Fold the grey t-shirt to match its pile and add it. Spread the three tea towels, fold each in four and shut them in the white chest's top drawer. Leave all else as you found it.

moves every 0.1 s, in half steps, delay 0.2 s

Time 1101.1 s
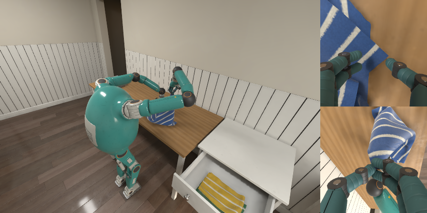C532 R535632520496593537418518445000t500495644i512505646m488503645e549599427 L512711561499600499570502572039t500529645i512473647m488473646e445617564

L499522502
L500518500
L500512500
hold
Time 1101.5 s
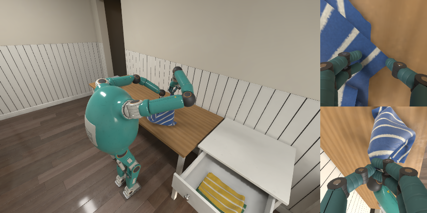C532 R535632520496593537418518445000t500495644i512505646m488503645e549599427 L511716561497600498570504572039t500529645i512473647m488473646e447622562

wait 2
L500502500
L500504500
L500506500
L500508500
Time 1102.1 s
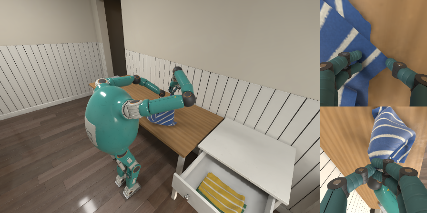C532 R535632520496593537418518445000t500495644i512505646m488503645e549599427 L511717561497600498570504572039t500529645i512473647m488473646e447623562

L500508500
L500510500
Lt500500501
L498508499
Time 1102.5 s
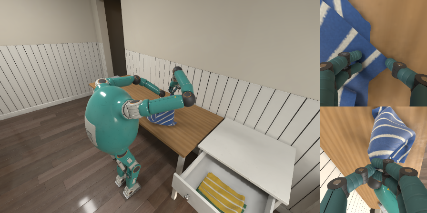C532 R535632520496593537418518445000t500495644i512505646m488503645e549599427 L511717561497600498570503572039t500529645i512472647m488472646e447623562

Lt500501501
hold
hold
L498508499497500501500t500498500i500502500m500502500
L497506497t500493498i500506499m500506499
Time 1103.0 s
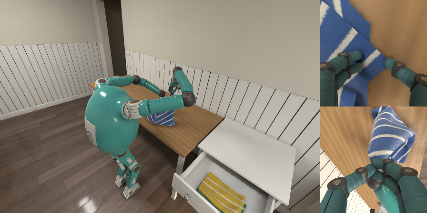C532 R535632520496593537418518445000t500495644i512505646m488503645e549599427 L511717561498600498570503572039t500528645i512472646m488472646e447623562

L495506496497500501500t500488497i500509498m500509498
L495506496497500501500t500487497i500510498m500510498
L495504496t500490497i500508498m500508498
L497504497t500493499i500507499m500507499
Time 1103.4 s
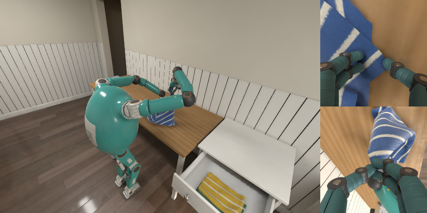C532 R535632520496593537418518445000t500495644i512505646m488503645e549599427 L511718561497600497570504572025t500520643i512478645m488478645e447623562

L497504497499500502500t500495499i500506499m500506499
L497504497t500496500i500505500m500505500
L497506497t500496500i500505500m500505500
L497506497497500501500t500496500i500505500
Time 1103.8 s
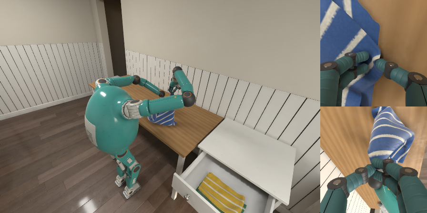C532 R535632520496593537418518445000t500495644i512505646m488503645e549599427 L510718560497600496570505572009t500512641i512485644m488485644e447623562

L495506496t500496499m500504499
Lt500496499i500504500m500504500
L497508497499500502500t500496499i500504500
L495506496t500496499i500504500m500503500
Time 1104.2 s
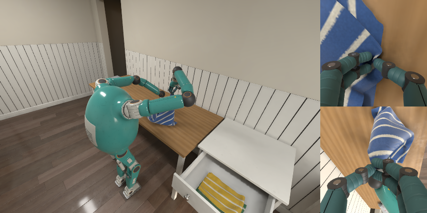C532 R535632520496593537418518445000t500495644i512505646m488503645e549599427 L509718559496600495570506572001t500508642i512490643m488490644e446624563

L495506496497500503500t500495498i500504499m500503499
L495508496i500504499m500503499
L497508497497500503500t500495498
L498506499497500503500t500497500m500502500
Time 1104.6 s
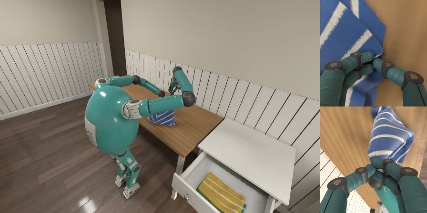C532 R535632520496593537418518445000t500495644i512505646m488503645e549599427 L509718559494600494569508572000t500506641i512493643m488493643e447624562

L498506499497500503500i500502500
Lm500502500
Lt500497499i500503500m500503500
hold
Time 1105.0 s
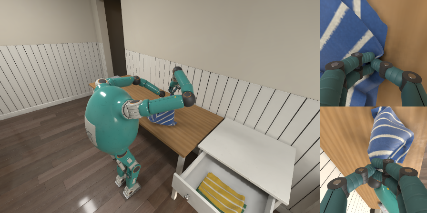C532 R535632520496593537418518445000t500495644i512505646m488503645e549599427 L509718558493599492569511572000t500504641i512494643m488495643e447625562

Lt500496499i500504500
hold
Lm500503499
Lt500496498i500504499
Lt500495498
Lm500503499
R500496500 L500498500
L499496502501500498500m500504499
L499490502503500497500i500504499
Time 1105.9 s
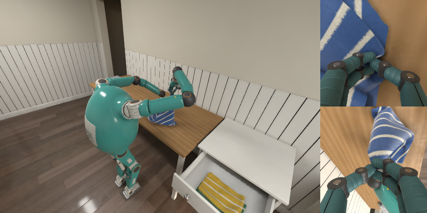C532 R535632520496593537418518445000t500495644i512505646m488503645e549599427 L509718558492599492569511572000t500503642i512495644m488496644e447625562

L499480502504502495500
L501472503504502495500i500504499m500505498
L503472503506500496500t500495498
L505474504506500496500
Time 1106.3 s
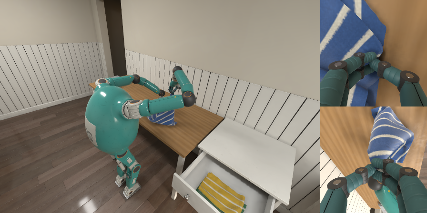C532 R535632520496593537418518445000t500495644i512505646m488503645e549599427 L509715559495600494570507571000t500502642i512496644m488496644e446622563

L507476505504500495500
L507478505504500495500i500505498m500505498
L503486503503500497500t500495498
hold
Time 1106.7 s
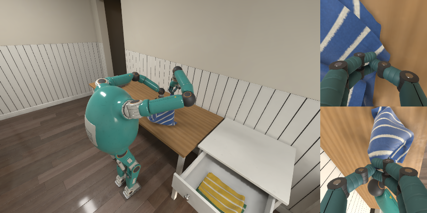C532 R535632520496593537418518445000t500495644i512505646m488503645e549599427 L510709560499600499570501571000t500502642i512497644m488496644e444615565

hold
R500500500 L500498500500504500500m500506498
L499496502499506502500t500497499i500503499m500504499
L497498501499510502500t500504501i500497500m500498500
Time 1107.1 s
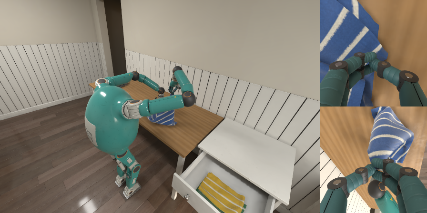C532 R535632520496593537418518445000t500495644i512505646m488503645e549599427 L510708560500600499571501571000t500502642i512497645m488496645e444614565

L496502500499512504500t500510503i500492502m500493502
L496504500497514503500t500515503i500487502m500488502
L496504500497514503500t500509502i500493501m500493501
L496504500499514504500t500510501i500491501m500491501
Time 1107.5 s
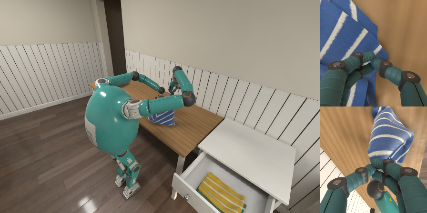C532 R535632520496593537418518445000t500495644i512505646m488503645e549599427 L510708560497600498577503564003t500510645i512490646m488490646e444615565

L496502500498516506500t500504500i500496500m500496500
L496502500498516506500t500508500i500492500m500492500
L497502501497516503500t500503500i500497500m500496500
L497504501497514503500t500508500i500492500m500492500
